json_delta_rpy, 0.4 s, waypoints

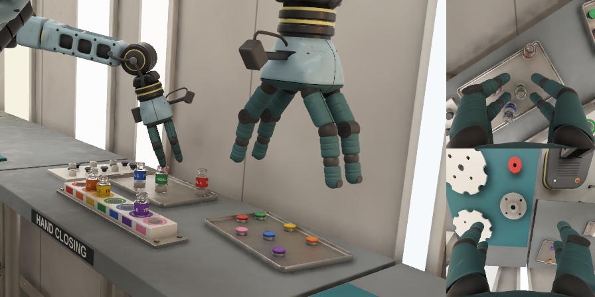R 315 -495 214, 0 0 -100, 0 100 0, 112, tips 19 -66 131, 19 66 131, -19 66 131, -19 -66 131. L 606 62 86, 27 -21 -94, -61 -79 0, 32, tips 19 24 131, 19 -24 131, -19 -24 131, -19 24 131. Base. Camera -165 -859 332, 70 69 -18, 71 -70 7

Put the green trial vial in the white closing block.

{"right": {"position": {"x": -0.2, "y": 0.4, "z": 0.3}, "rotation": {"roll": -0.1, "pitch": -0.1, "yaw": 0.0}}, "left": {"position": {"x": 0.4, "y": -0.7, "z": -19.1}, "rotation": {"roll": 0.0, "pitch": 0.0, "yaw": 0.6}, "grip": 0.18, "thumb": {"thumb_x": 0.0, "thumb_y": -6.1, "thumb_z": -1.0}, "index": {"index_x": 0.0, "index_y": 8.8, "index_z": -2.0}, "middle": {"middle_x": 0.0, "middle_y": 8.8, "middle_z": -2.0}, "ring": {"ring_x": 0.0, "ring_y": -8.8, "ring_z": -2.0}}, "base": {"forward": 0.2, "left": -0.3, "turn_left": 0.0}}
